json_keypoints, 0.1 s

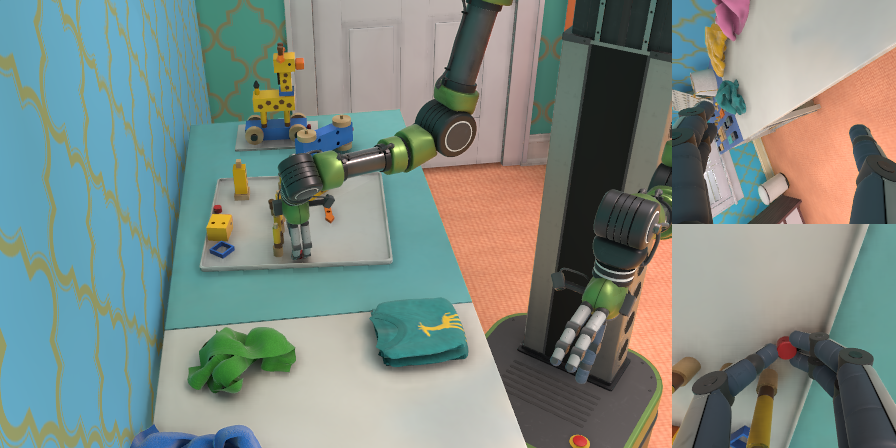R 447 -460 24, 0 0 -100, 58 81 0, 9, tips 0 -14 145, 12 14 147, -12 12 147. L 600 221 178, 75 0 -66, -66 0 -75, 126, tips 0 75 145, 12 -74 147, -12 -74 147. Base. Camera 1478 479 1029, -65 -52 -56, -61 79 -4
{"right": {"points": [446.1, -460.0, 143.9, 438.0, -472.2, 23.9, 455.2, -448.3, 23.9], "thumb": [0.0, -13.5, 144.5], "index": [11.5, 13.7, 146.5], "middle": [-11.5, 12.3, 146.6]}, "left": {"points": [510.1, 221.2, 257.5, 551.4, 221.3, 123.2, 648.3, 221.1, 232.5], "thumb": [0.0, 75.2, 145.4], "index": [11.5, -74.1, 146.5], "middle": [-11.5, -74.1, 146.5]}, "base": [0.0, 0.0, 0.000]}

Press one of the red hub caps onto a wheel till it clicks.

{"right": {"points": [444.7, -460.4, 159.1, 439.4, -468.8, 39.1, 451.0, -452.5, 39.1], "thumb": [0.0, -3.9, 140.2], "index": [11.5, 3.7, 142.6], "middle": [-11.5, 2.4, 142.7]}, "left": {"points": [510.1, 221.2, 257.5, 551.4, 221.2, 123.2, 648.3, 221.1, 232.5]}, "base": [-0.2, -0.1, 0.000]}
